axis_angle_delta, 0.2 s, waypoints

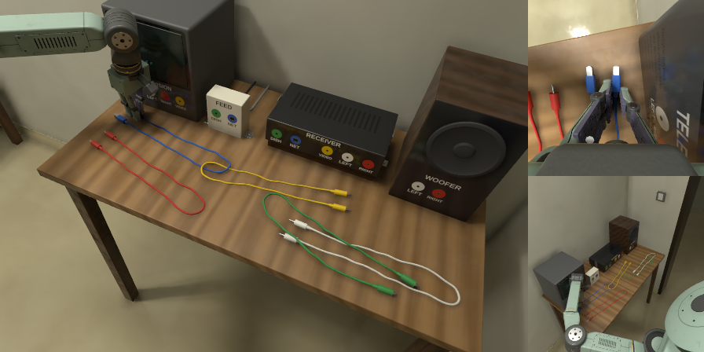R 807 -92 801, 9 13 -99, 96 -27 5, 12. Base. Camera 163 -636 1447, 64 17 -75, 33 -94 6

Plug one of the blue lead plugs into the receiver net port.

position: 0.0 0.0 0.2; rotation: 0.34 -0.80 0.49 0.2; gripper: 0.0
base: 0.0 0.0 0.0
